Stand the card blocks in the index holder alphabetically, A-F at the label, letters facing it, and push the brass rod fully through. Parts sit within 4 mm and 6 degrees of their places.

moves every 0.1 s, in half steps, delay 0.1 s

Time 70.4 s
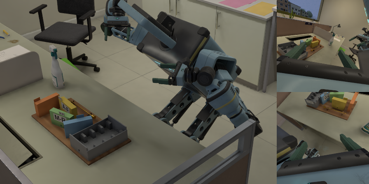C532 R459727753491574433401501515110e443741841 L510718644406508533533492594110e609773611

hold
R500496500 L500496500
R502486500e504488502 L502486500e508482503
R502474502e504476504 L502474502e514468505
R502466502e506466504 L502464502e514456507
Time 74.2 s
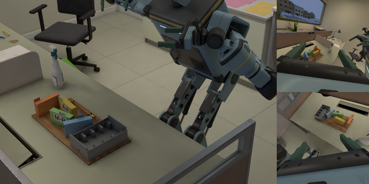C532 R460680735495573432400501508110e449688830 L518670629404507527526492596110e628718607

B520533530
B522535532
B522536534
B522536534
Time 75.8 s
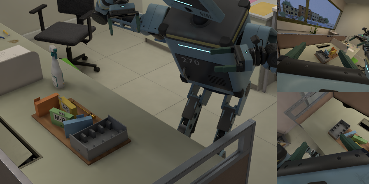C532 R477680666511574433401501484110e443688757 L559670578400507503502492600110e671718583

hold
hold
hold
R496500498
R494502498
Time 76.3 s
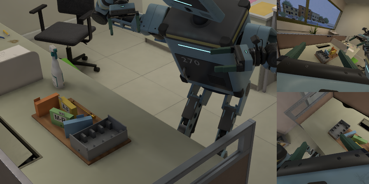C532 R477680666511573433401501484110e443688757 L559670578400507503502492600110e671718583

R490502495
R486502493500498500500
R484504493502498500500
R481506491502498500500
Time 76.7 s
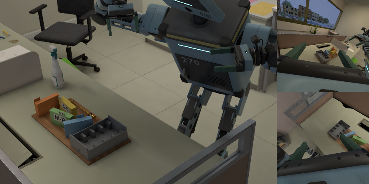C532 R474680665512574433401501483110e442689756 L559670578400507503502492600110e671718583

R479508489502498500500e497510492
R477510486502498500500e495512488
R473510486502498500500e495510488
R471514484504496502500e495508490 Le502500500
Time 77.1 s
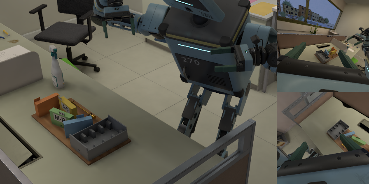C532 R469682663513575435402501481110e441691754 L559670578400507503502492600110e671718583

R469516484504496502500e495508488
R467518482504496502500e491510487
R465524480506496502500e493506485 Le500500500
R465526480508496503500e491504487
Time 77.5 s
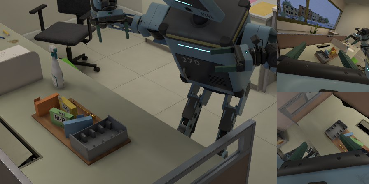C532 R462686659514577438402500478110e440692751 L559670578400507503502492600110e671717583

R463528479508496503500e491506483
R463532477508494505500e491506481 Le500500500
R461538477510494507500e489506483
R461540479510494507500e491506479
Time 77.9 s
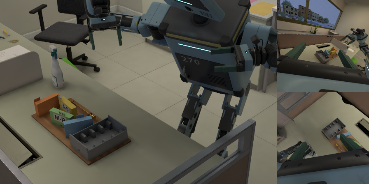C532 R454693654515581443403499474110e438694747 L559670578400507503502492600110e671718583

R463542479512494507500e490504477
R463546479514492507500e490500477
R461548481514492507500e492498477
R461550485515492509500e492498477
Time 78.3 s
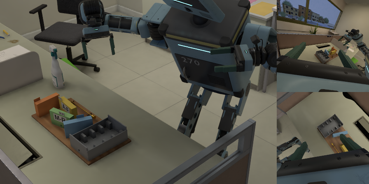C532 R446703650514587452405498468110e436694742 L559670578400507503502492600110e671718583

R463552487515492509500e493496481
R463552489517492511500e493494481
R460552493517490511500e493494480
R460552495519490511500e493494480
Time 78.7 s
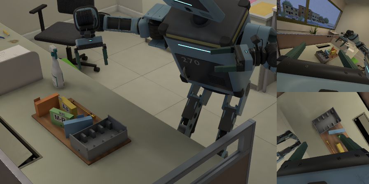C532 R437714647510593464408495462110e434693737 L559670578400507503502492600110e671717583

R460550499519490511500e493490480
R460548505521492513500e495488482
R459546509521492513500e495488482 Le500500500
R459542511521492513500e495488484
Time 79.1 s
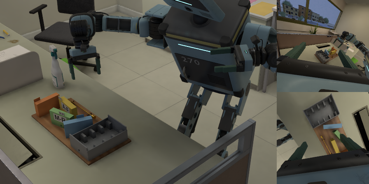C532 R429725648504598479411494454110e433691733 L559670578400507503502492600110e671717584

R459538515521492511500e497486484 Le502500498
R459534519521492511500e497486486
R458532523521492511500e499484488 Le502498500
R458528523519492511500e501482490
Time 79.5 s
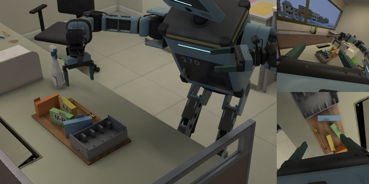C532 R419733652496600495415494447110e433687729 L559670578400507503502492600110e671717583

R460522525519494511500e499486490 Le494506498
R462518527519494511500e501484490
R462516527517494509500e501486492
R464512528517496509500e500490494
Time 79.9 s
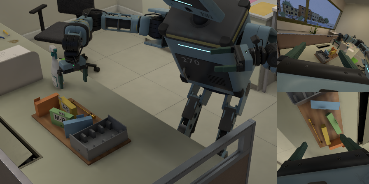C532 R411738658488599510418496442110e433684728 L559670578400507503502492600110e671718583

R468510528515498509500e500490494
R472506524514496507500e500488494
R474504522514496507500e500490494
R479502521512498505500e500492494
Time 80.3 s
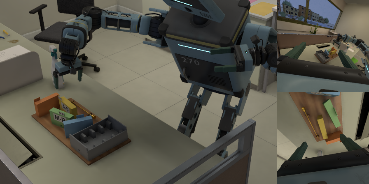C532 R404740663482596520420498440110e433682726 L559670578400507503502492600110e671718583

R481502517510500505500e502492500
R485500513506500504500e500492496
R489500509504498502500
R493500508504498500500
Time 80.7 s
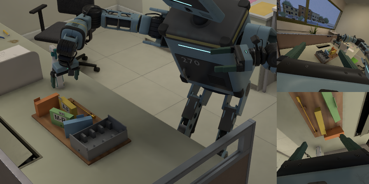C532 R400741667479594526421500439110e433680726 L559670578400507503502492600110e671718583

R498502504502500500500
hold
R500500500
hold
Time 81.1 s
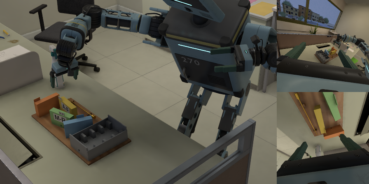C532 R400741668479594527421500439110e433681726 L559670578400507503502492600110e671718583

R500500500500500500460
R500506500500500500460
R500514500500500500460
R500530500500500500460
R498550500500500500460
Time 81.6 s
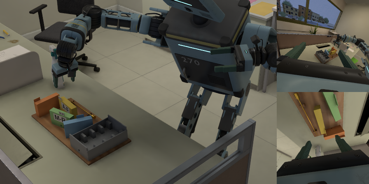C532 R400744668479594527421500439066e433682726 L559670578400507503502492600110e671718583

R498562500500500500472
R500566500
R500554500
R500534500e499504490
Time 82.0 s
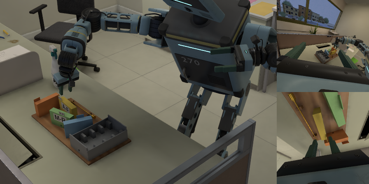C532 R399757668479594527421500439038e432686724 L559670578400507503502492600110e671718583

R500516500
hold
R500500498
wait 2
R500502500
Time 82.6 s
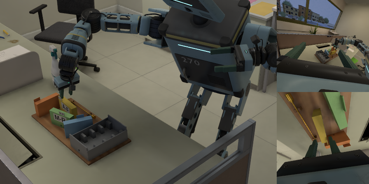C532 R399759668479594527421500439038e432685723 L559670578400507503502492600110e671718583

R500510502
R498520504
R498536506
R498548504502498502500
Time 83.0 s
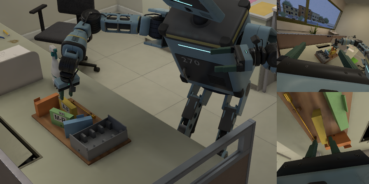C532 R399764668479594527421500439038e432687723 L559670578400507503502492600110e671718583

R498550502
R500544500500500500500e499524492
R500534500
R500524500
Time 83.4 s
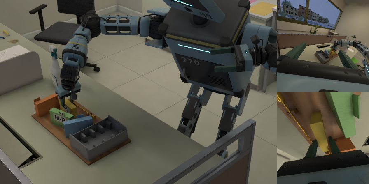C532 R399773669478594528421500438038e431691721 L559670578400507503502492600110e671718583

R500512500
hold
R500500500
R500500500500500500483
hold
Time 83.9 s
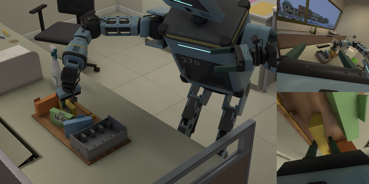C532 R399775669478594528421500438037e431692721 L559670578400507503502492600110e671718583

hold
hold
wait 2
R500488500
R500472498
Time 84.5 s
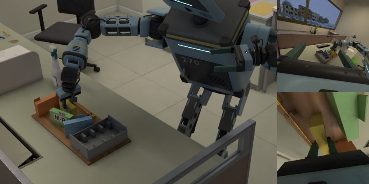C532 R399774669478594528421500438029e431692721 L559670578400507503502492600110e671718583

R504446496500504500500
R510426495500514500500
R523418486498532500500
R536424476498550498500
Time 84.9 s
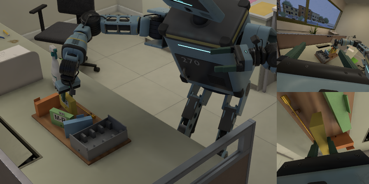C532 R401760667482594529414500448029e432688722 L559670578400507503502492600110e671718583

R546442469498562498500
R550458467498570500500e500480464
R550472467498572500500e500486466
R550480465498572500500e500494470
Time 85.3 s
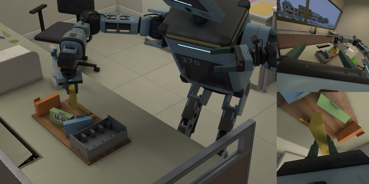C532 R412750660498595533400500496029e432684715 L559670578400507503502492600110e671718583

R550488465498572500500e501494478
R549490463498572500500
R551490461498572500500
R551490461498572502500
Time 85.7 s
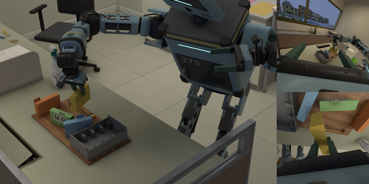C532 R423748652515595527413500549029e432684711 L559670578400507503502492600110e671718583

R549490461498572502500
R547490461498572502500
R547488461498572502500e502490504
R547488461498572502500e502488506
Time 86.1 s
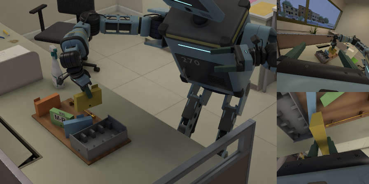C532 R433746643525596514451500587029e432683711 L559670578400507503502492600110e671718583

R545488461500572502500e502490506
R545490461500572500500
R543490461500572502500
R543490463502572502500
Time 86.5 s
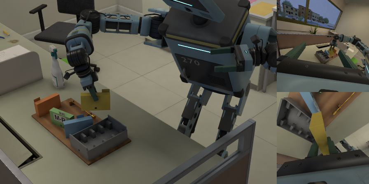C532 R443745635527596499503500600029e432681711 L559670578400507503502492600110e671718583

R543492463502572502500
R543498461500572502500e503486492
R541510463500570502500e503486486
R536524466502566500500e503490478
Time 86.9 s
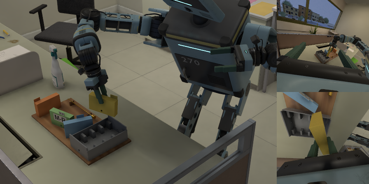C532 R452745626521597486554500584029e433679709 L559670578400507503502492600110e671718583

R528542474502552500500
R517552483500534500500
R509546493500516500500
R502532498
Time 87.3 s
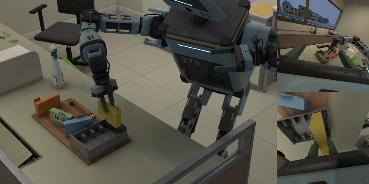C532 R457755622516597482575500566029e433680705 L559670578400507503502492600110e671718583

R500514500
hold
R500498500
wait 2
R502500498
R504502494500502500500
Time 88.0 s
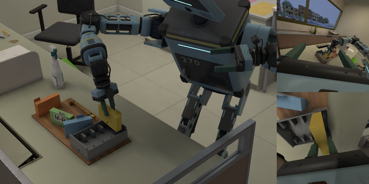C532 R457757622516597482575500566029e433681704 L559670578400507503502492600110e671718583

R504504496
R502508498
R500510500
R500510500
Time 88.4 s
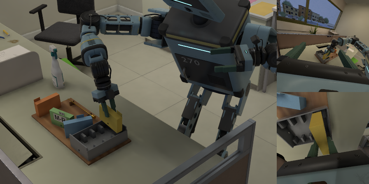C532 R457759621516597482575500566029e433682703 L559670578400507503502492600110e671718583

R502510498
R504510496
R502512496
R500514498
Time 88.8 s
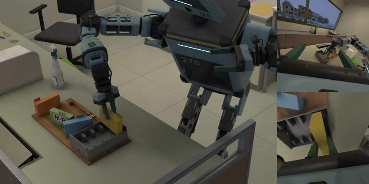C532 R458762621516597482575500566029e433683701 L559670578400507503502492600110e671718583

R500522502494500496500
R498530504491500491500
R496534504489500491500
R496534504491500491500e497516514
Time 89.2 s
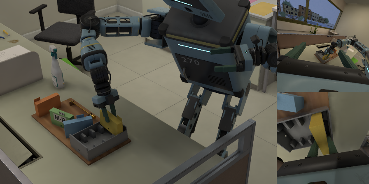C532 R457767622519596478575500566029e432688704 L559670578400507503502492600110e671718583

R496528502e497512508
R498520502498500498500e500508500
R498510502e500504500
R498502500
